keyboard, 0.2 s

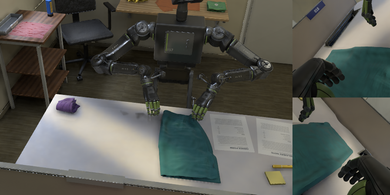R 90 1175 1463, 6 99 -16, 33 -17 -93, 52, tips 15 13 124, 21 80 125, 4 80 125, -12 80 121, -28 83 109. L 326 1172 1434, -11 98 -14, 64 17 75, 51, tips 15 -14 124, 21 -80 126, 4 -80 126, -12 -81 121, -27 -83 109. Base. Camera 2027, 2 60 80, 100 -4 0

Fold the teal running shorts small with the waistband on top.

R> w1 x1 L> w1 x1 B -19 10 3.7
